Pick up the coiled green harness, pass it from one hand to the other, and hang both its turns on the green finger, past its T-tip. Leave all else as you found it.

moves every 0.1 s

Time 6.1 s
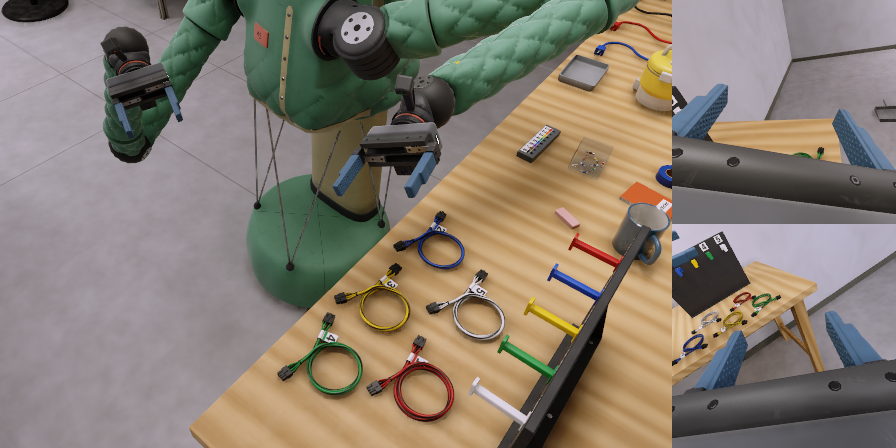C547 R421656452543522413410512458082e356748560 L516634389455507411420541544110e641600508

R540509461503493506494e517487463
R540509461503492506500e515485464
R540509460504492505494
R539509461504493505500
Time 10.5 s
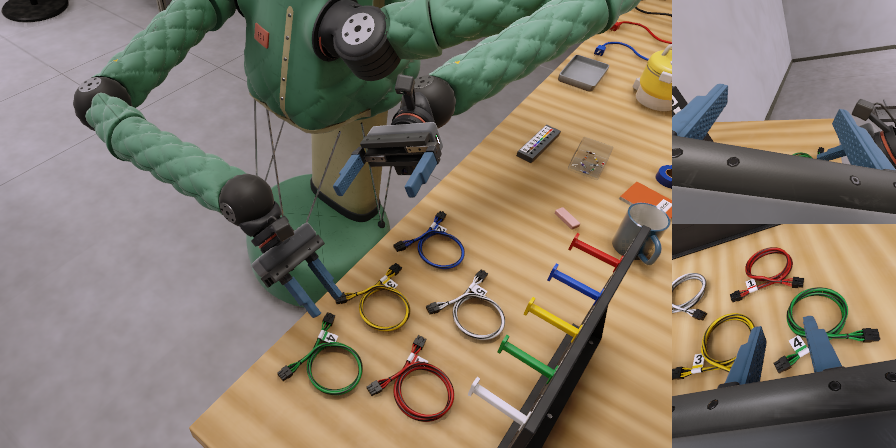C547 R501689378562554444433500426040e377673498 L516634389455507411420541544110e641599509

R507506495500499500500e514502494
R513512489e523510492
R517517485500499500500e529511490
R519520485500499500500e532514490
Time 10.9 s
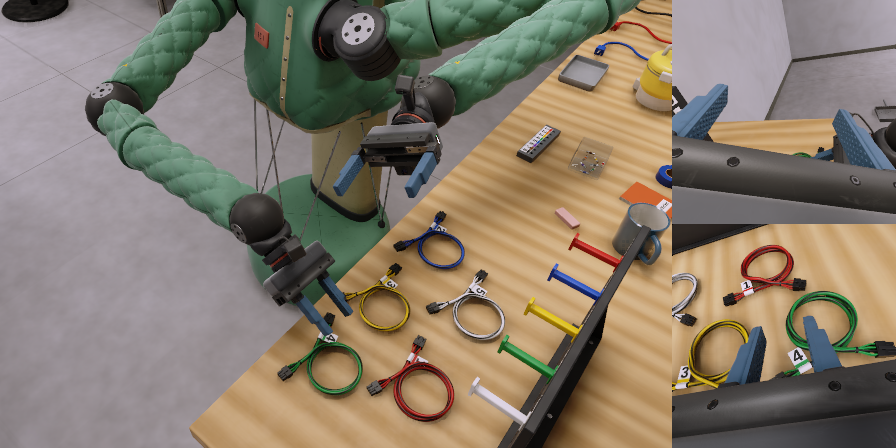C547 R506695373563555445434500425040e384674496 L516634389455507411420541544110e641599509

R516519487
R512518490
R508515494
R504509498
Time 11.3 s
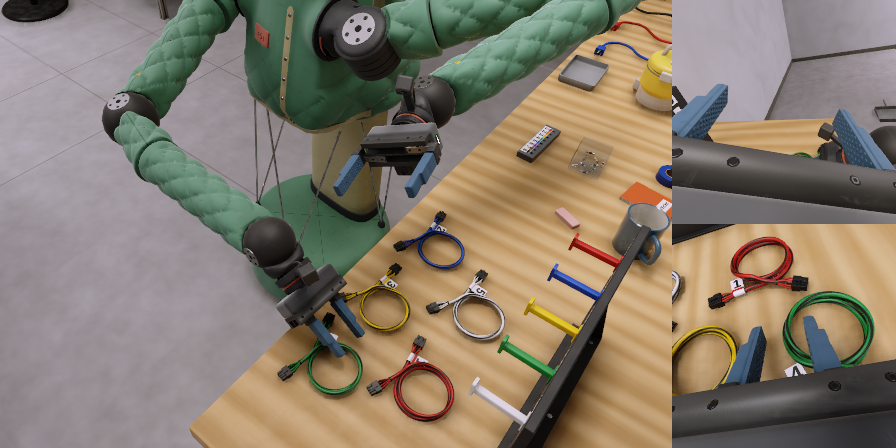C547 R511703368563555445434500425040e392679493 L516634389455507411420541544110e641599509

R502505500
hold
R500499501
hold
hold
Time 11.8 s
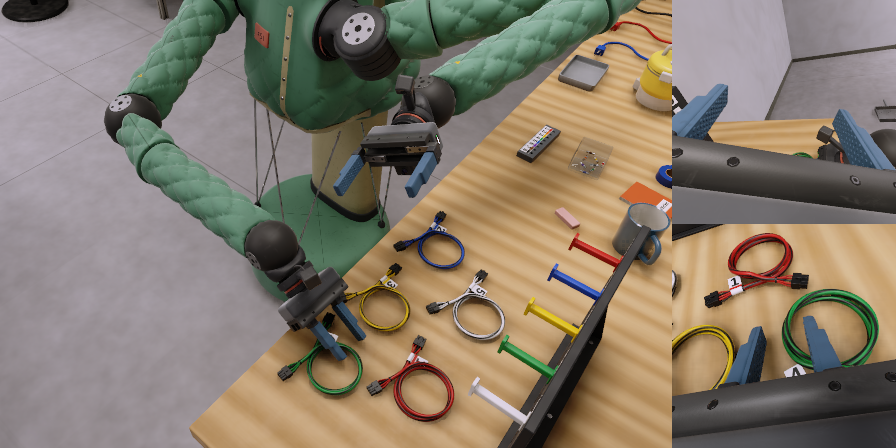C547 R511704368563555445434500425040e393680493 L516634389455507411420541544110e641599509

hold
R500499502
R500500502
R500502501
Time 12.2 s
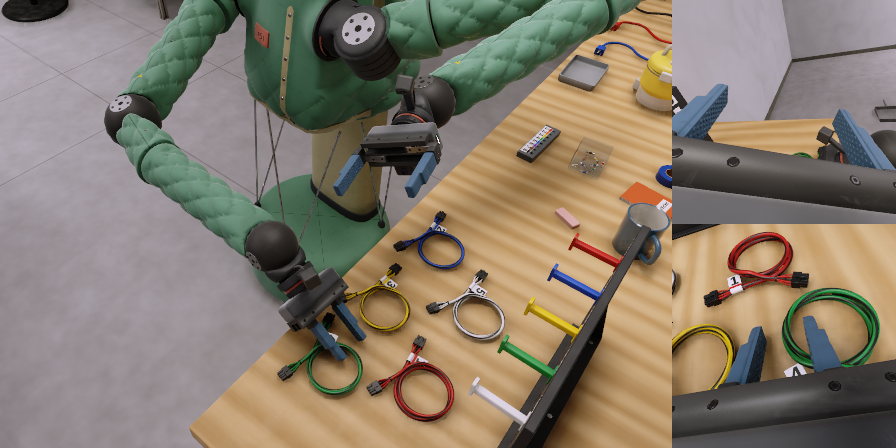C547 R511705368563555445434500425040e393680493 L516634389455507411420541544110e641599509

R500503501
R500503502
R500502502
R500498502
hold
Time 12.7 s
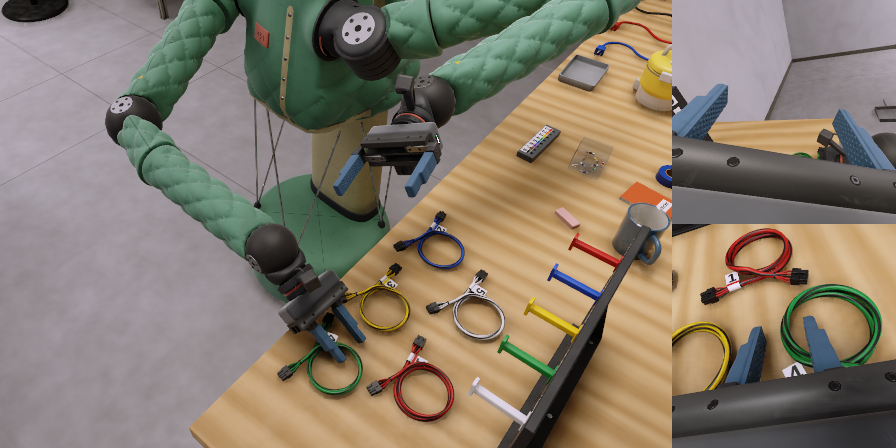C547 R511706368563554445434500425040e393681494 L516634389455507411420541544110e641599509

hold
R500498501
hold
hold
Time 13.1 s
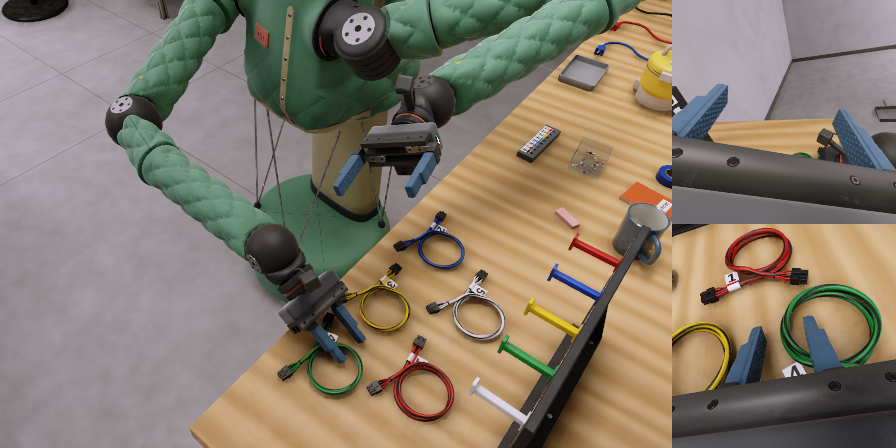C547 R511706368563555445434500425040e393681493 L516634389455507411420541544110e641599509

hold
hold
R500497502500500500460
hold
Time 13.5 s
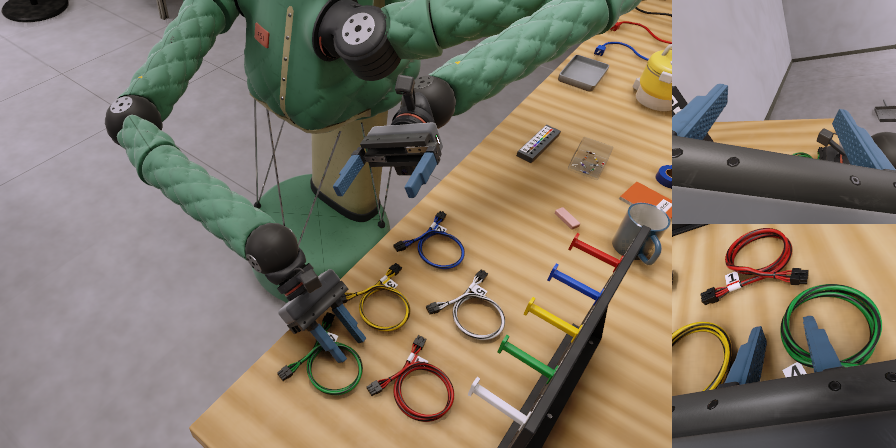C547 R511706368563555445434500425035e393681493 L516634389455507411420541544110e641599509

hold
hold
hold
hold
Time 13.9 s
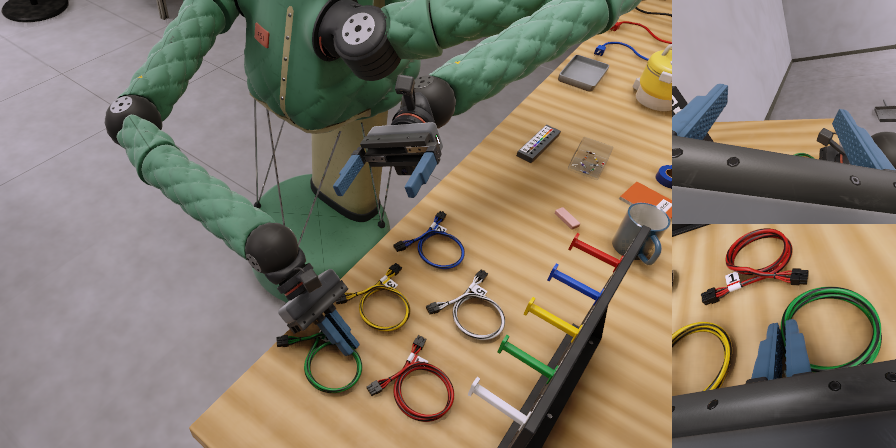C547 R511706368563555445434500425006e393681493 L516634389455507411420541544110e641599509

hold
hold
hold
R500496501
R499493501
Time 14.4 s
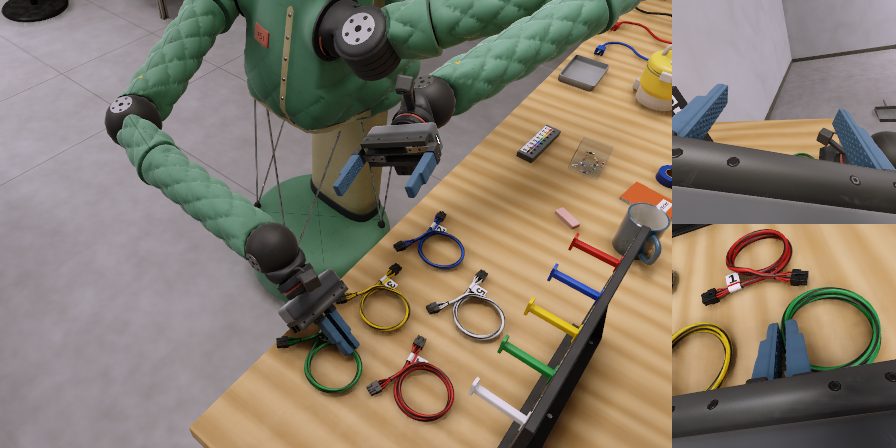C547 R511705368563555445434500425006e393681493 L516634389455507411420541544110e641599509

R498488501
R496484501
R495478500
R493473500
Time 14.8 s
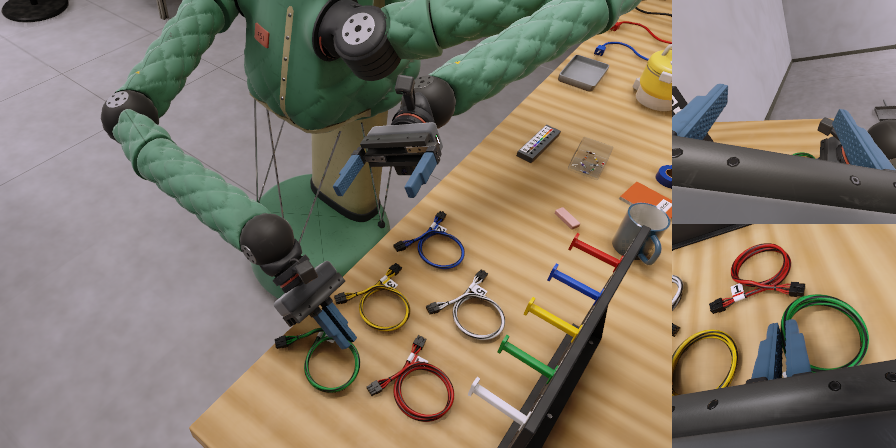C547 R509699368563555445434500425006e392678493 L516634389455507411420541544110e641599509

R492465499
R491460499
R490457499 L500499501501500500500
R489456499 L501501501502501501491
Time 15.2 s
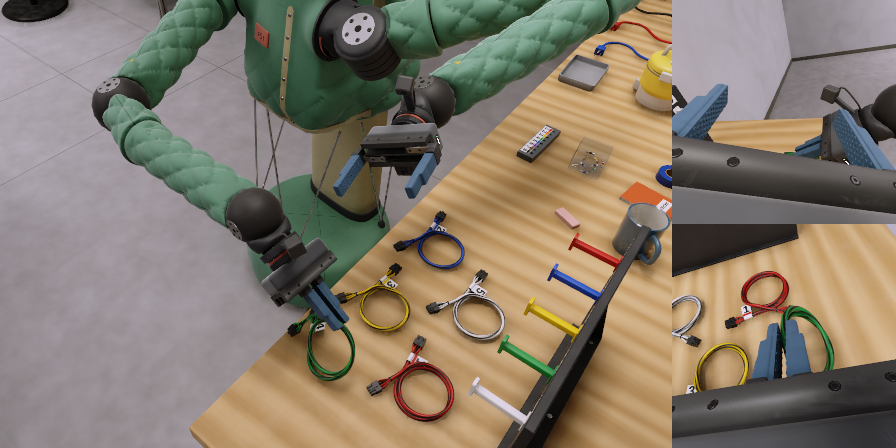C547 R505682367563555445434500425006e390669493 L516634389455508411420541544110e641599509

R489455499499499500500 L503502501503503501500
R490455500 L504504500505504502481
R491456503499497499500 L505507500507504502500
R492460505499495498500 L506509499508505503490
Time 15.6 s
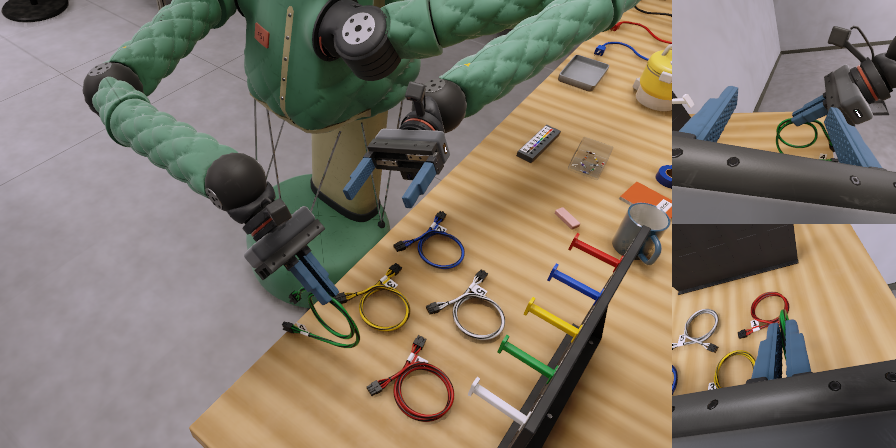C547 R501664367565554446437500423006e388661493 L518637389450514415422534552083e641599511

R494465508499492497500 L507510498509506503500
R496470512498490496500 L507510498510506503489
R498474516497487495500 L507510499510506503500
R499477519497485495500 L507510500510506503489
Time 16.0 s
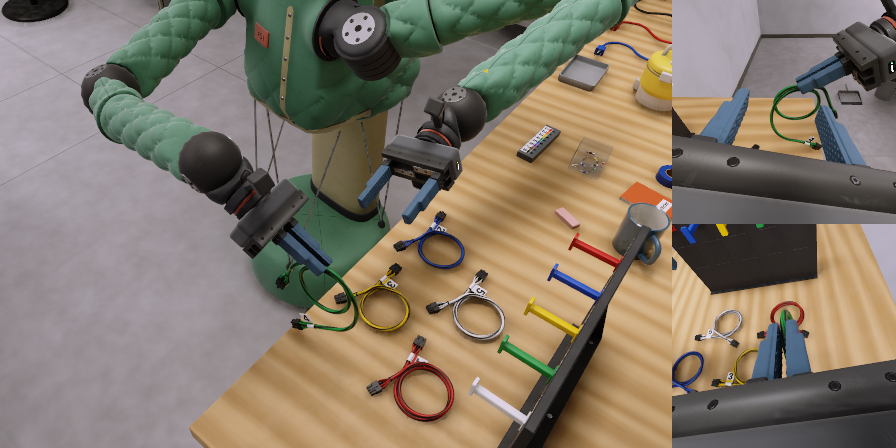C547 R500653371576548456450501414006e386662493 L520643387441523422425522563061e641597515

R501480519497485495500 L507510499510506503500
R501483517497487495500 L507509499510506503490
R500486514498489496500 L507509499509506503500
R500488511499491497500 L507509499509506503493
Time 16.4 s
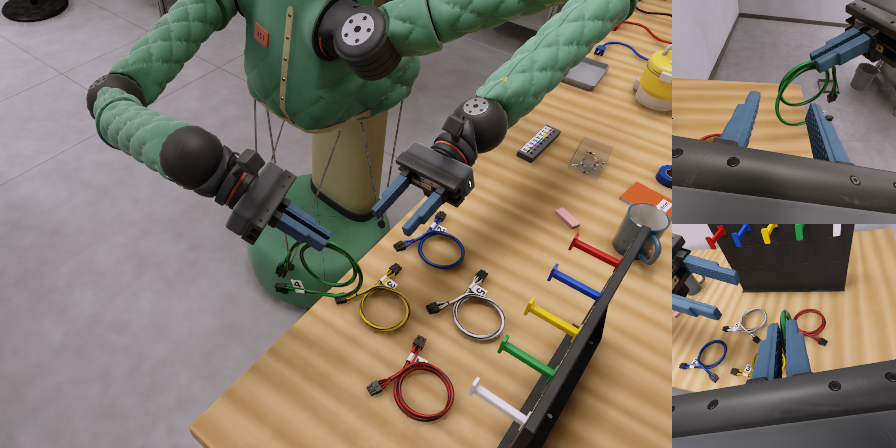C547 R500647378585542470466500406006e387668493 L523647386434530432431509571042e640594516

R500491509499494498500 L506508500508505503500
R500494506499497499500e505496497 L505505501506504502500
L503503501504503501500
R500497502500499500500 L502501501503502501500
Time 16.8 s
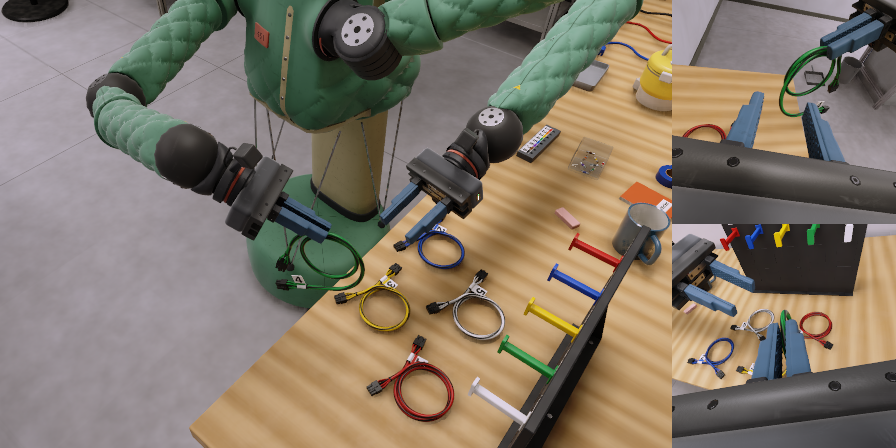C547 R500645379587541473470500404006e387667493 L525650386429534438435501576042e639592515

R500499502
hold
L500498501
hold
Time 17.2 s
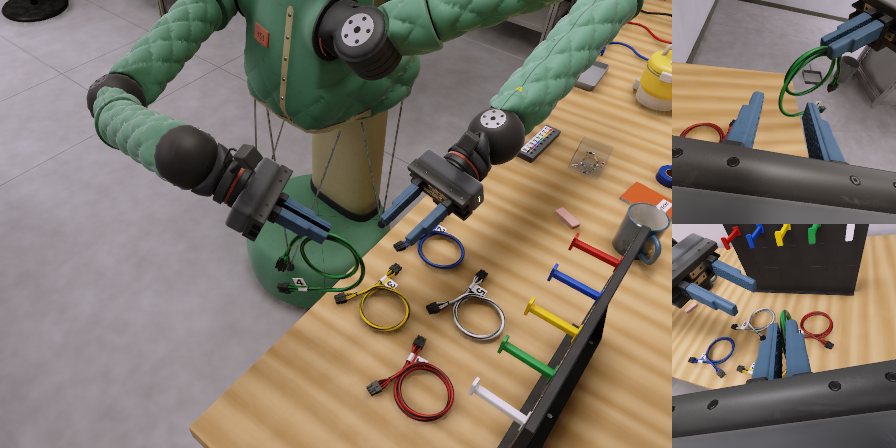C547 R500645379587541473471500404006e388667493 L525650386429534439435500576042e639592515

hold
hold
L500497502
L500496503
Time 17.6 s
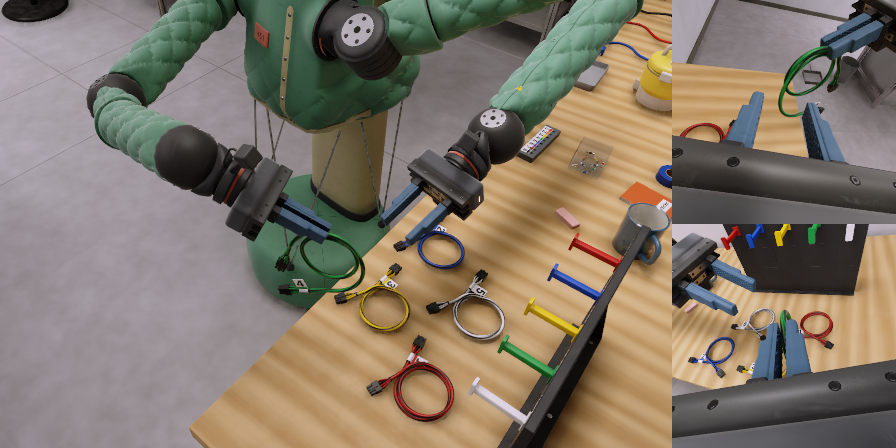C547 R500645379587541473471500404006e388667493 L525650386429534439435500576042e639592515

hold
hold
hold
hold
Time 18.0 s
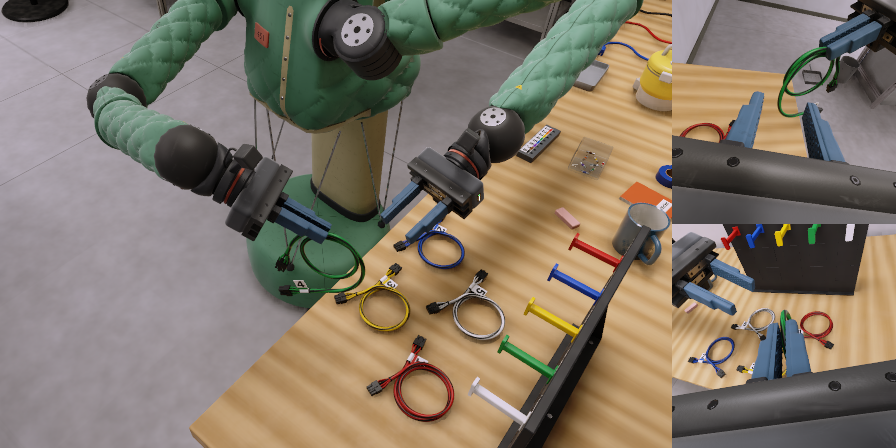C547 R500645379587541473471500404006e388667493 L525650386429534439435500576042e639592515

L497498500499500498500
L494498499498500495500
L490498496497500491500
L486498493497500488500
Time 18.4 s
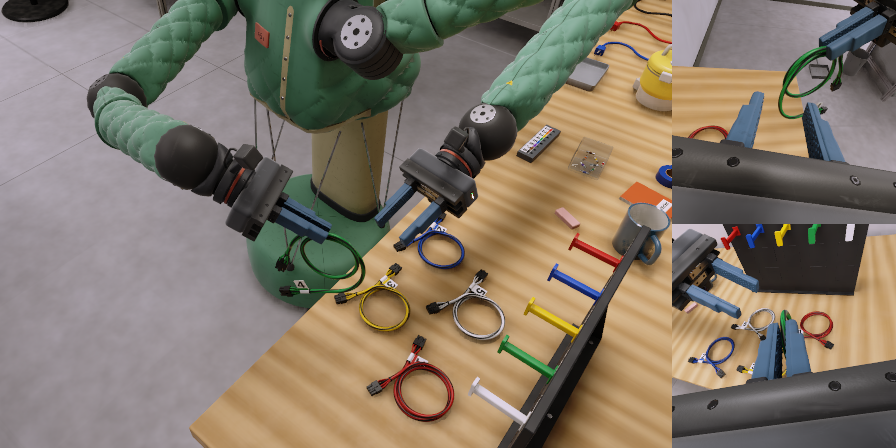C547 R500645379587541473471500404006e387667493 L522650384432539438435509576042e635586513

L483498491496499486500
L481499490495499486500
L482502488496500489500
L483505487498500493500
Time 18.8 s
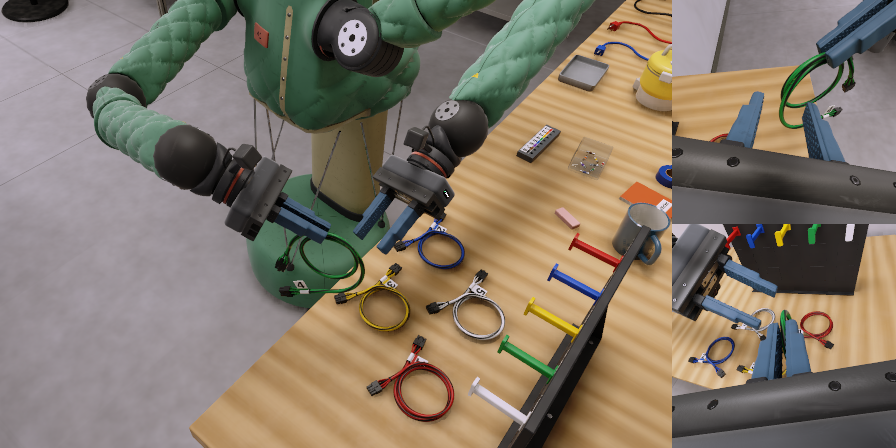C547 R500645379587541473471500404006e388667493 L514651379441547435438524574042e621569505

L485507486
L487508487499500499500
L491506491
L494502495
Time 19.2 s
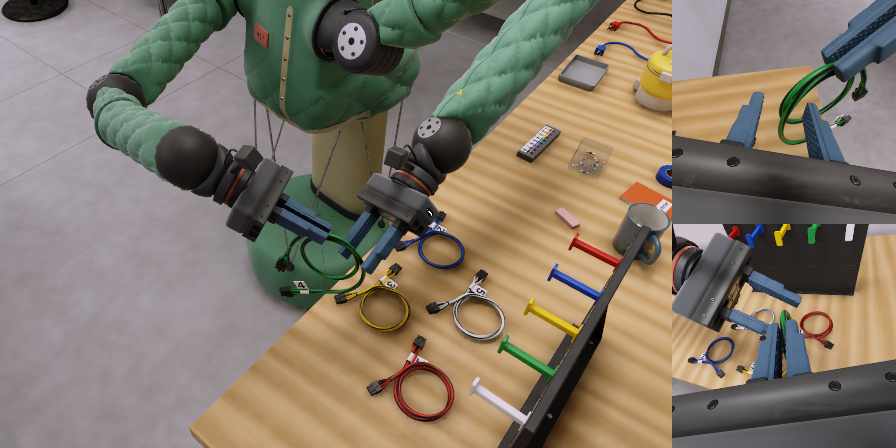C547 R500645379587541473471500404006e388667493 L509655373441548435438526574042e616568495

L497499499
L499498501
hold
L500498501500500500460
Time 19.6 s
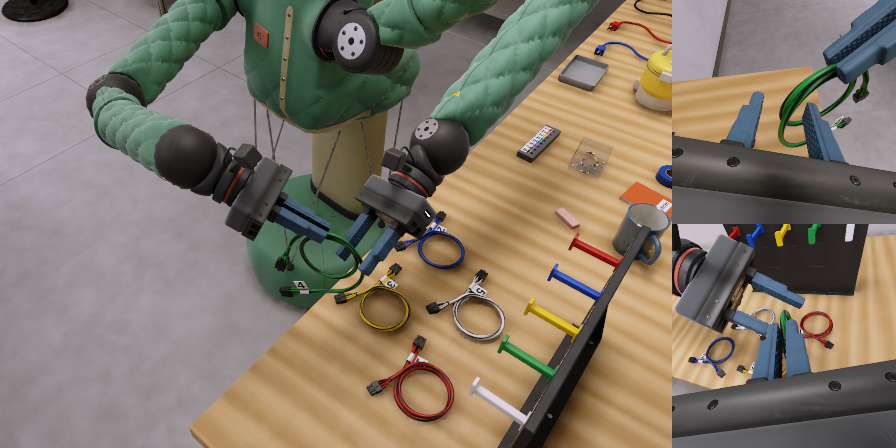C547 R500645379587541473471500404006e387667493 L509655373441548434438526574042e616569493

L500498501500500500460
L500498502500500500460
L500498502500500500468
hold
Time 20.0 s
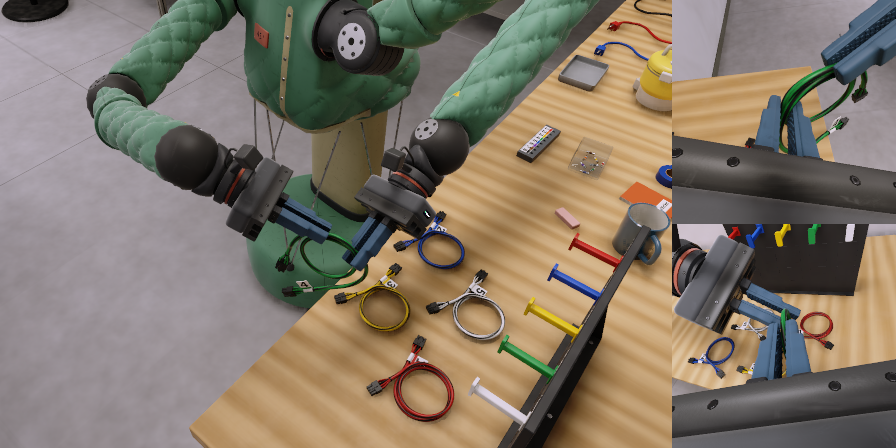C547 R500645379587541473471500404006e388667493 L509655373441548435438526574010e616568493

hold
hold
hold
R499498502500500500522
hold
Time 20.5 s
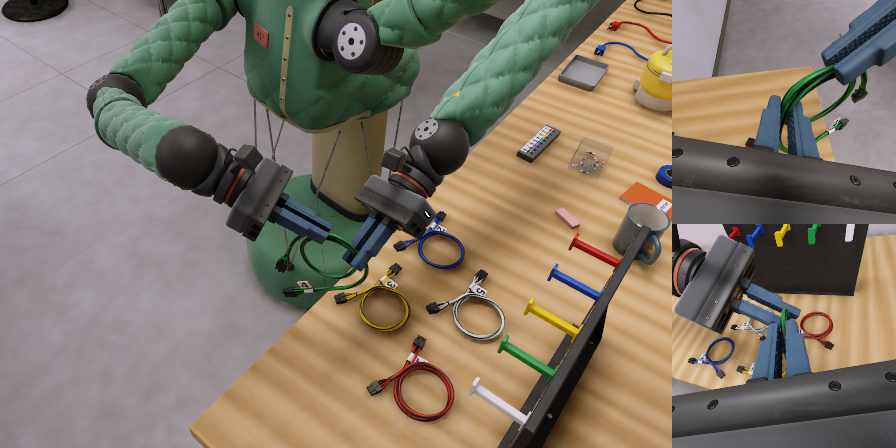C547 R500645379587541473471500404006e388667493 L509655373442548435438526574010e616568493

hold
hold
hold
hold
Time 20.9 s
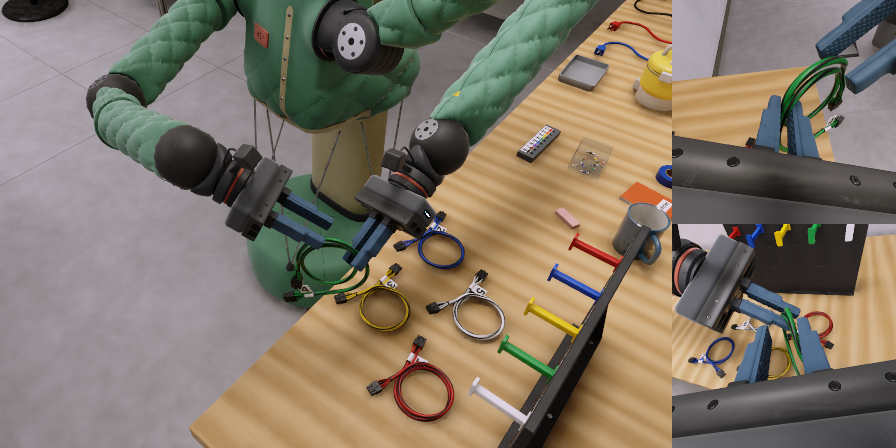C547 R500645379587541473471500404028e387667493 L509655373442548434438526574009e616568493

R498497503
R494494504
R485489506500500500505 L501498501500499500500
R475483509 L502497501500498500500
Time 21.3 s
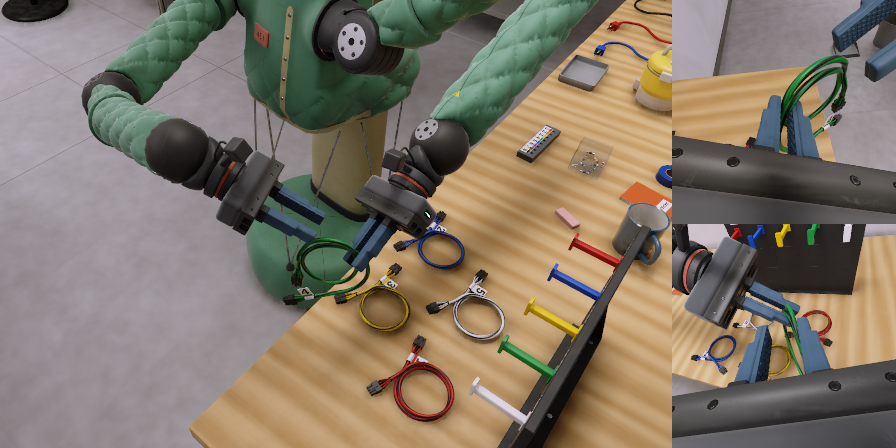C547 R495643380587541473471500404033e385667494 L509655373442548434437526573009e615568493

R466479512500500500510 L504496500500497499500
R460477516500501500500 L507496498500494497500
R461478518500502500500 L511496496501491496500
R465482519500503500500 L515494495501488496500
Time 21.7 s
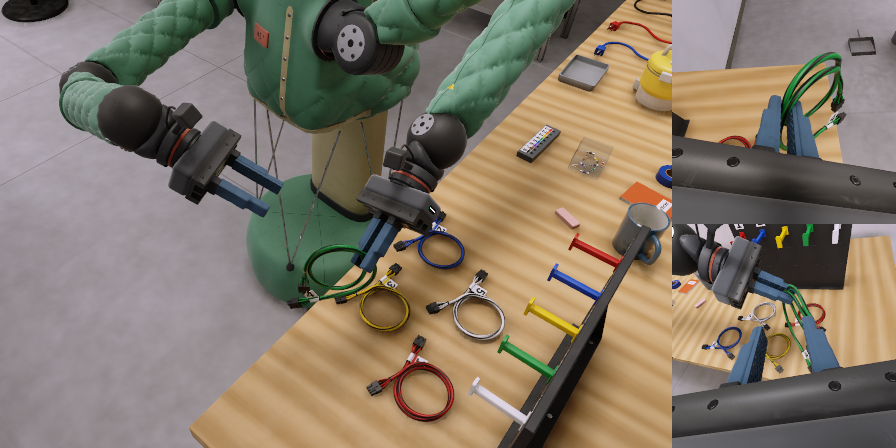C547 R479634387587541471469500405038e373664499 L513654371451551429431528567009e609561495

R475488518500503500500 L519494494502486495500e462469498
R485494514500502500500 L521494493502484494500e455467497
R492497509501502500500 L522494492501483494500e463475494
L521493492501483494500e480489491
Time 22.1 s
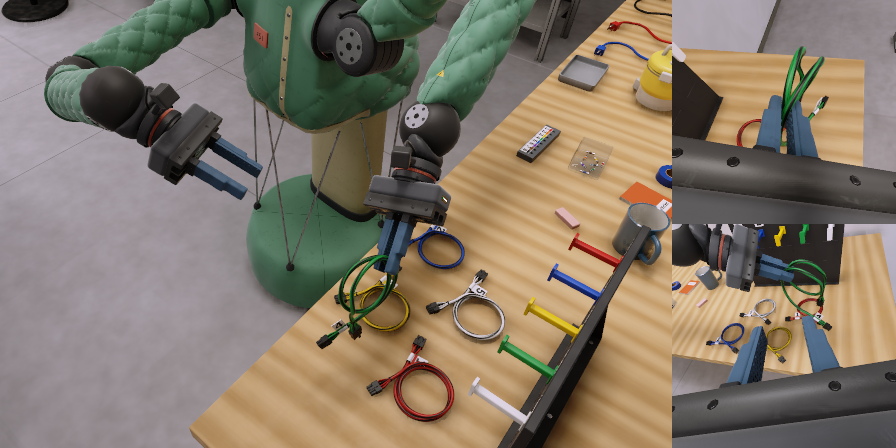C547 R473632391586541468465501406038e364664504 L522652368473556421420533550008e594548498

R500499502500500501500 L521494493502484494500e492499489
R502499502 L522494494502484494500e493501488
L523493494502483493500e491499486
L522492494502482493500e492500483
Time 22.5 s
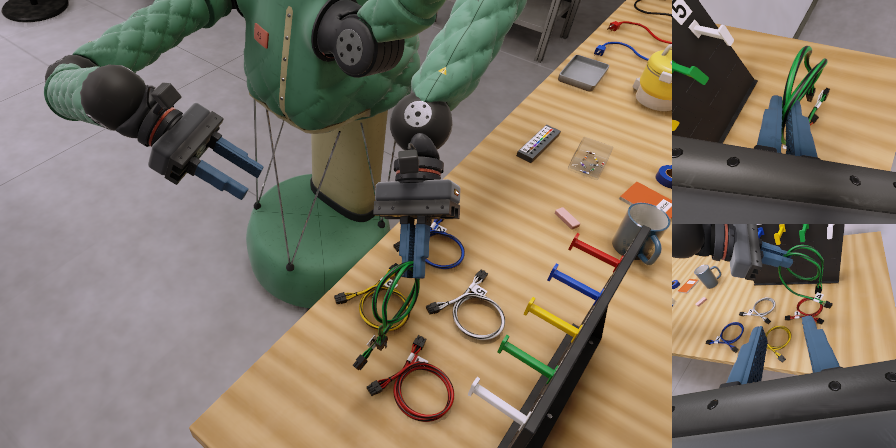C547 R474632391585542469465500406038e364663504 L531650364498560420413539531007e591546497

L521492494502482493500e497505480
R499499502 L523492494501482493500e503511477
L523492494501482494500e508516475
L524492495502481494500e511520471
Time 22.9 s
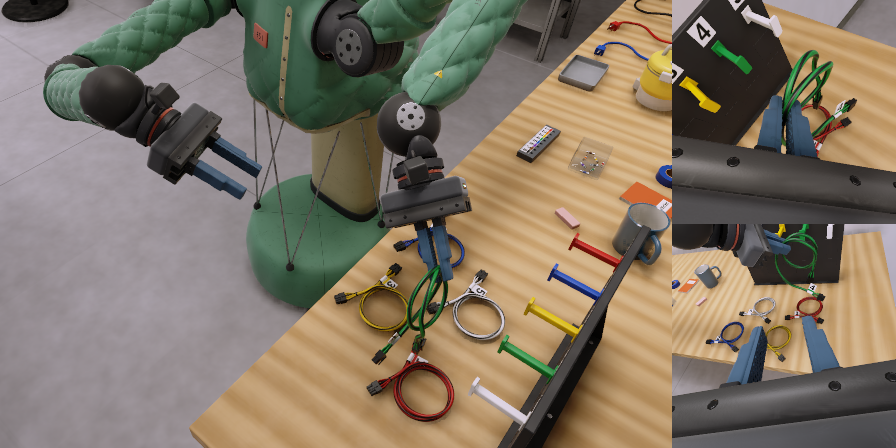C547 R473633391585542469465501406038e364663504 L541648361524561425412547509007e593549492

L522492495502482493500e510521470
L520492496501484493500e507520470
L517493497501486494500e504518472
L514493498501488496500e501514476
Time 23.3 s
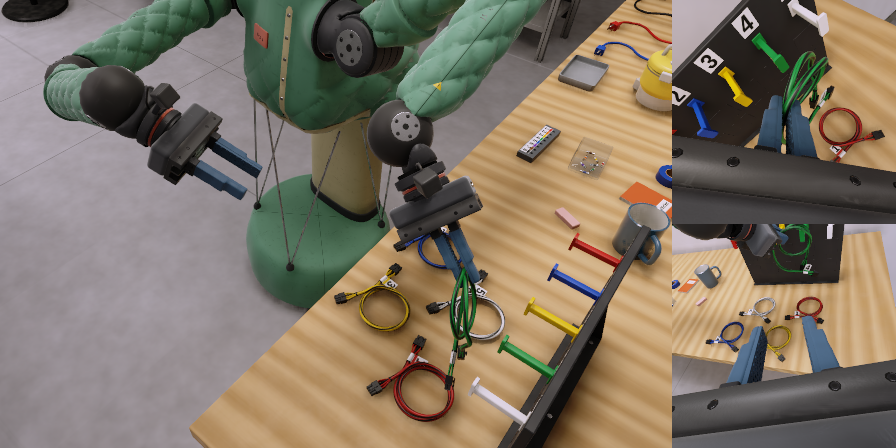C547 R473633391585542469465501406038e364663504 L549646359546560434416554491007e597556484

L511495498501491497500e500512478
L508496499500494498500e502512481
L505496500500496498500e504513484
Le502510487
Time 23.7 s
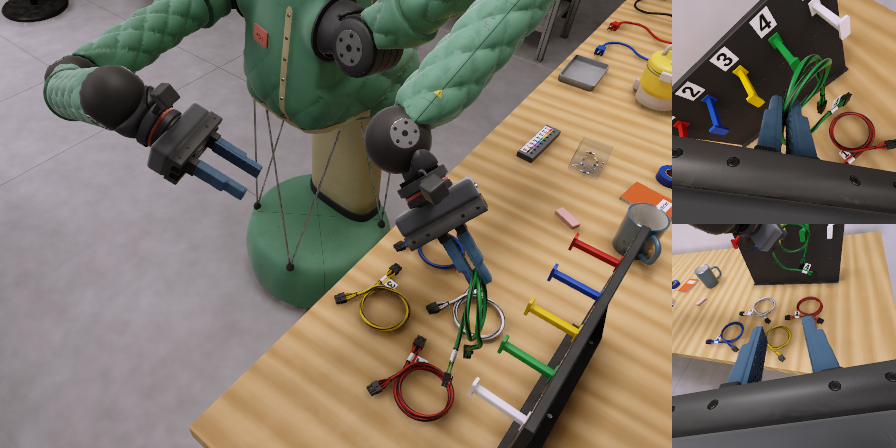C547 R473633391585542469465500406038e364663504 L552645358553559439419557485007e599560480

L500498502
hold
R500498502
hold
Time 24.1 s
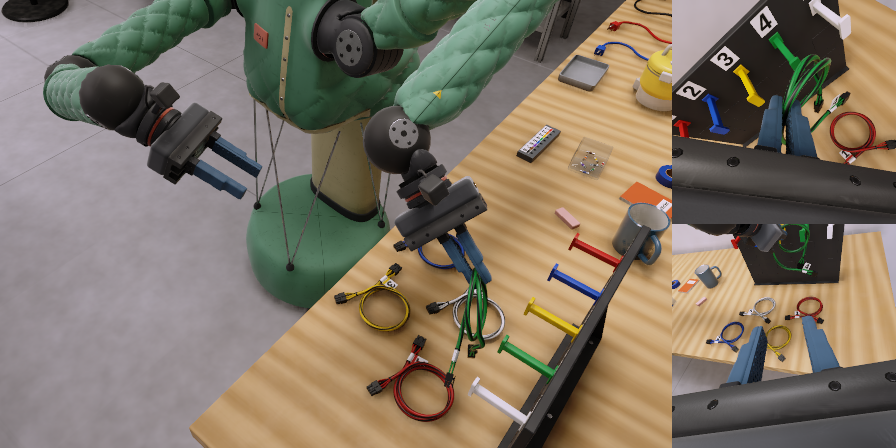C547 R473632392585542469465500406038e364663504 L552645358553559439419557485007e600560480

hold
hold
hold
L501498500e503510489
L504499498e510517486
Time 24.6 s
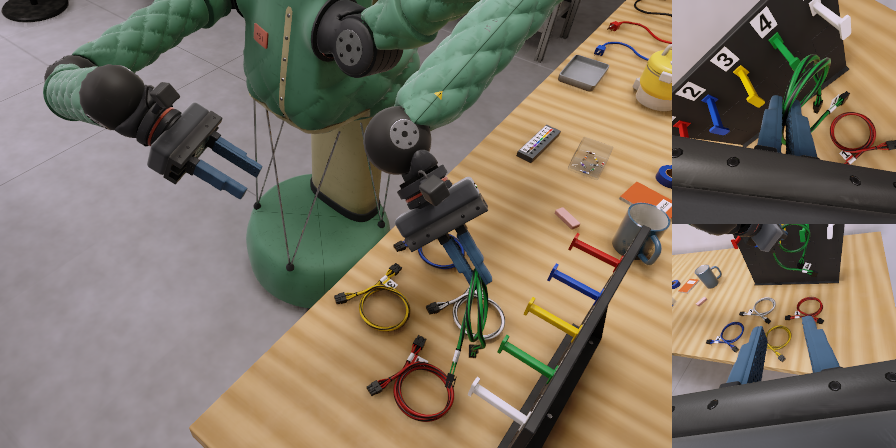C547 R473632392585541469465500406038e364663504 L552645358553559439419557485007e600561479

L508501494e515524483
L511503490e511521483
L514504487
L516503485
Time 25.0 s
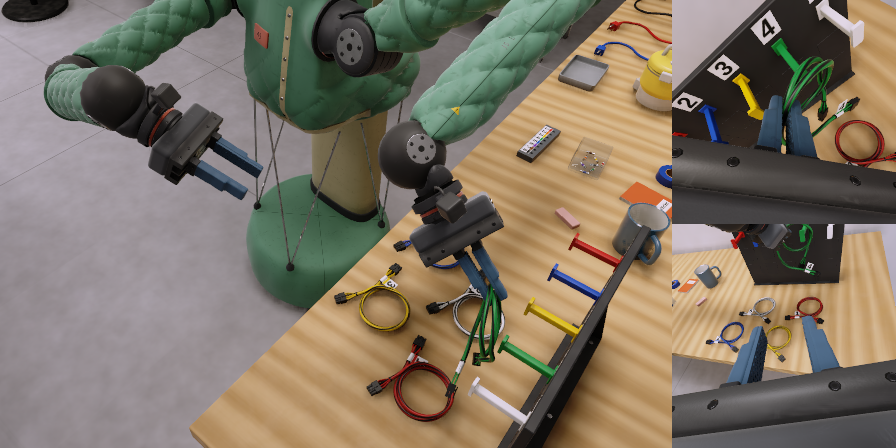C547 R474633391585542469465501406038e364663504 L556647353553559439419557485007e606568476

L517502485499500500500
L518502487
L517502489
L515503491
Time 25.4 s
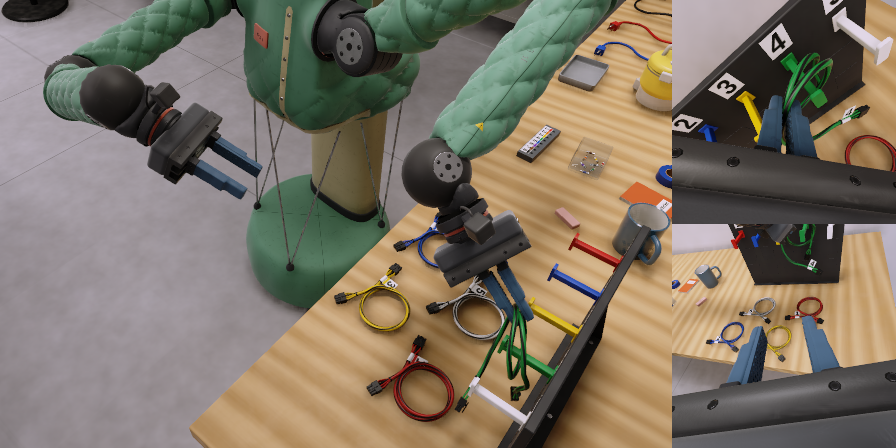C547 R473632391585542469465500406038e364663504 L564649346553559439419557485007e607571475

L511506494
L508508496
L505511498
L503513501
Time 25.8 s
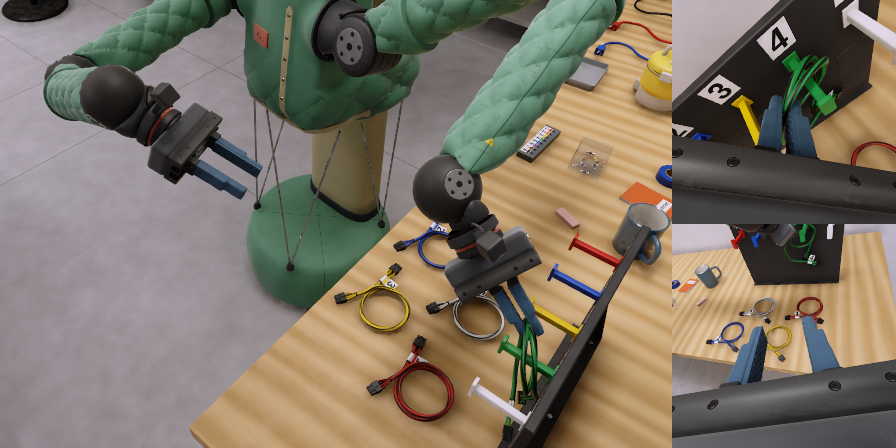C547 R473632391585542469465500406038e364663504 L568654344553559439419557485007e608573474

L502512502
L501509502
L501506502
L500503502
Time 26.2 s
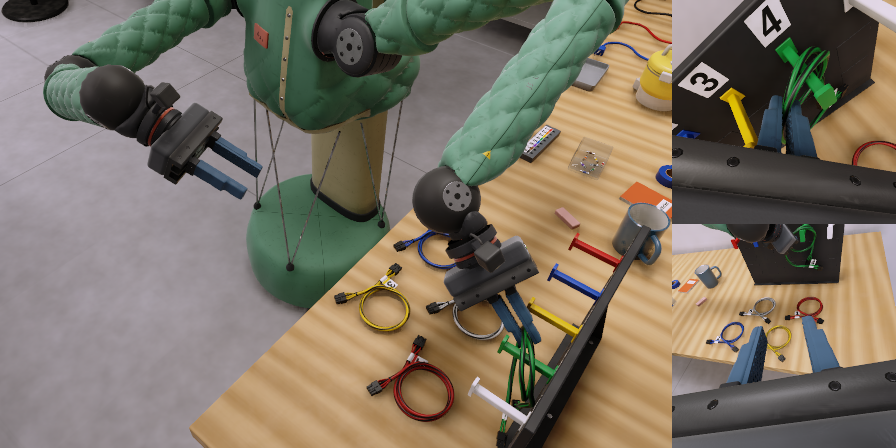C547 R473632391585542469465500406038e364663504 L568658344553559438419557485007e609574472

hold
hold
hold
hold
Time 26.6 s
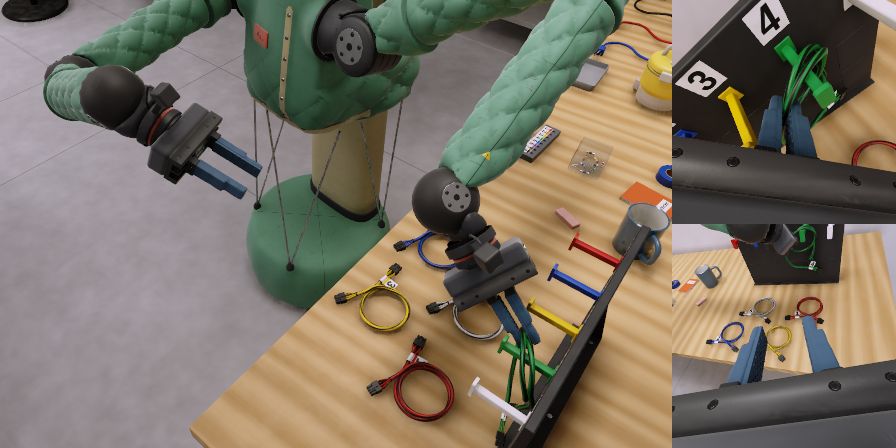C547 R473632391585542469465500406038e364663504 L568659344553559438419557485007e609574472

hold
hold
hold
hold
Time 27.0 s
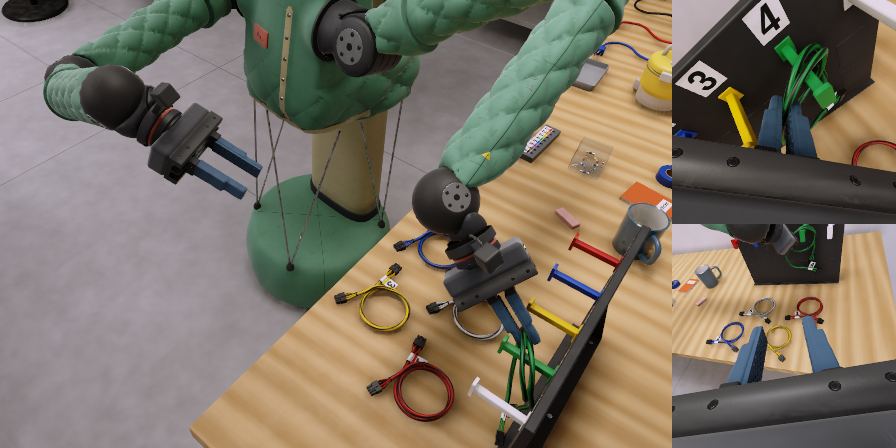C547 R473632391585542469465501406038e364663504 L568659344553559438419557485007e609574472

hold
hold
L500498502500500500524
hold
hold
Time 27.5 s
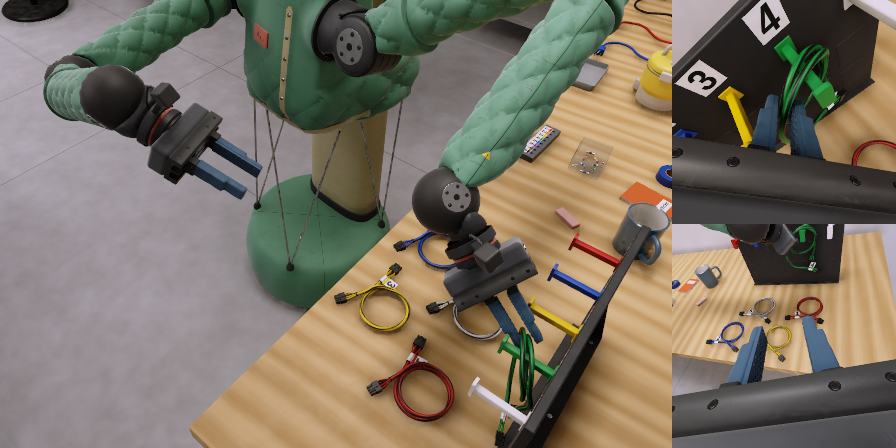C547 R473632391585542469465501406038e364663504 L568659344553559438419557485025e609574472

hold
hold
L498496503
L495495505
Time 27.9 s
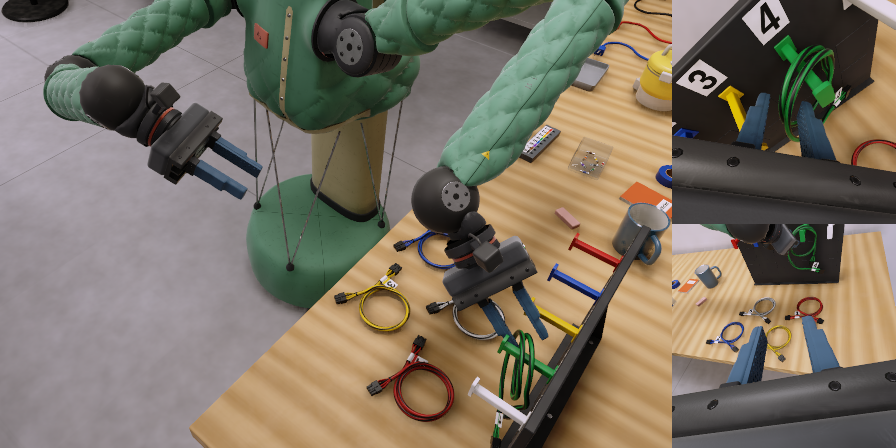C547 R473632391585542469465501406038e364663504 L568658345553559439419557485031e609574472

L490491510
L485486515
L480481521
L477479524500500500505
